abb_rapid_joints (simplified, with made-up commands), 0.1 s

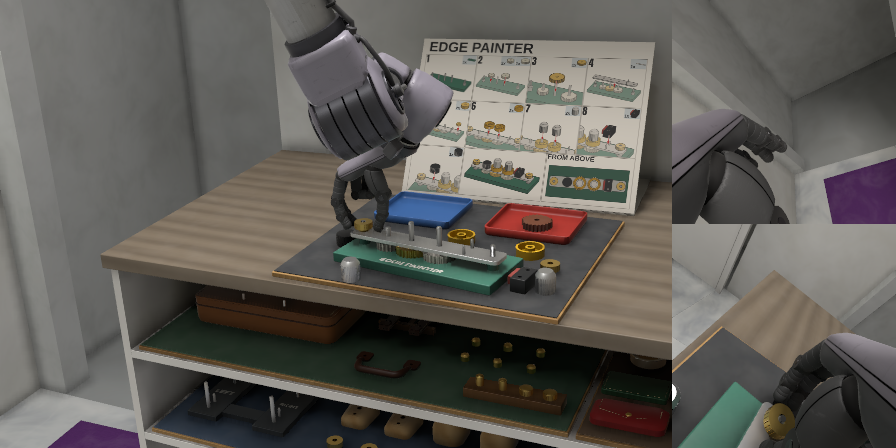R joints -1 24 90 59 -74 -72, 401 -326 64, 1 0 -100, 41 91 0, 36, tips 15 22 124, 23 72 125, 5 72 125, -11 40 66, -27 38 59. L joints 22 23 85 23 -70 -2, 592 424 230, 0 0 -100, -100 0 0, 96, tips 15 12 123, 26 -105 124, 5 -106 125, -16 -106 122, -40 -102 103. Torso joints 623. Base. Camera -985 -478 599, 92 13 -36, 11 -99 -7
T_ROB_R: MoveAbsJ [-1.2,23.9,89.8,58.5,-74.4,-71.6], v10, fine, tool0;
T_ROB_R: g_MoveTo 35.7;
T_ROB_R: Set_thumb [15.2,21.5,124.5];
T_ROB_R: Set_index [22.8,72.2,125.1];
T_ROB_R: Set_middle [5.0,72.2,125.2];
T_ROB_R: Set_ring [-11.3,40.4,65.9];
T_ROB_R: Set_little [-27.1,37.9,59.4];
T_ROB_L: MoveAbsJ [22.0,22.5,84.9,23.1,-70.3,-2.1], v10, fine, tool0;
T_ROB_L: g_MoveTo 96.0;
T_ROB_L: Set_thumb [15.0,12.0,123.1];
T_ROB_L: Set_index [25.9,-105.4,124.4];
T_ROB_L: Set_middle [5.0,-106.2,125.3];
T_ROB_L: Set_ring [-16.1,-106.3,121.7];
T_ROB_L: Set_little [-39.7,-102.0,103.2];
Set_torso [622.6];
Set_base [0.0,0.0,0.0];

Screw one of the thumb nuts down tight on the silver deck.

T_ROB_R: MoveAbsJ [6.4,22.5,81.8,59.5,-89.1,-90.9], v400, fine, tool0;
T_ROB_R: g_MoveTo 26.6;
T_ROB_R: Set_thumb [15.2,26.7,124.5];
T_ROB_R: Set_index [22.8,68.3,125.1];
T_ROB_R: Set_middle [5.0,67.1,125.2];
T_ROB_R: Set_ring [-11.4,40.4,66.0];
T_ROB_R: Set_little [-27.3,37.8,58.8];
T_ROB_L: MoveAbsJ [21.8,22.6,85.0,23.2,-70.3,-2.0], v10, fine, tool0;
Set_base [0.0,0.1,0.0];
